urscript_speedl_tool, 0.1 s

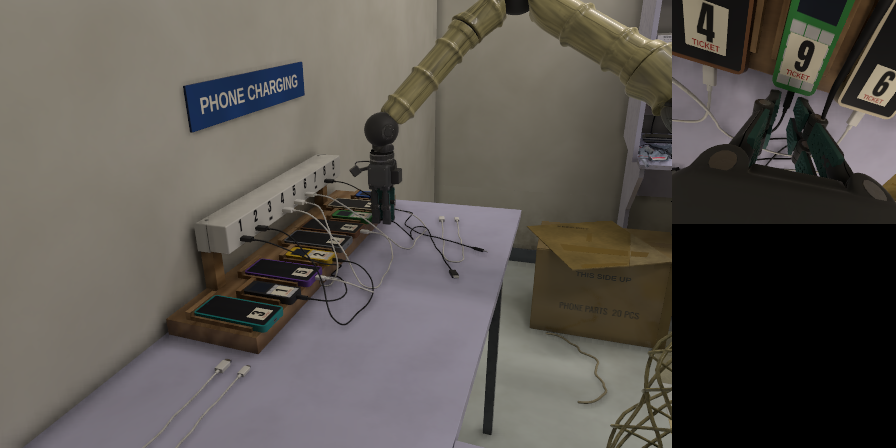R 101 501 1335, 0 100 -1, 39 1 92, 20. Base. Camera 1356, -2 36 93, 100 5 0

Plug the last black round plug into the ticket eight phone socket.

speedl(in_tool([-0.002, -0.004, -0.021, 0.00, 0.00, 0.00]), a=5)
rq_move(210)
set_base([0.000, 0.000, 0.00])
